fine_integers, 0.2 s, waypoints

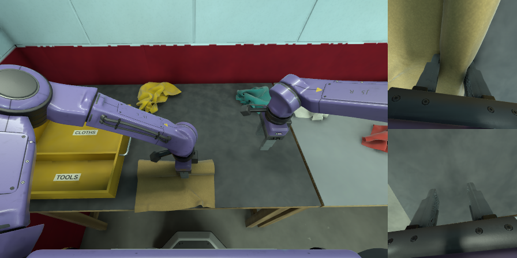R 446 -232 122, 0 1 -100, 100 0 0, 49. L 387 33 13, 0 0 -100, 100 1 0, 41. Base. Head 0 54. Camera 123 0 637, 58 0 -81, 0 -100 0
44630,-23209,12190,-22168,-22177,-42,4910,38661,3276,1349,-22067,-22325,47,4138,0,0,0,-3,9507

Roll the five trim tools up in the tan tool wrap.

44614,-23195,12175,-22266,-22100,-86,4910,38627,3294,1377,-22059,-22311,65,3138,1,0,9,-31,9489
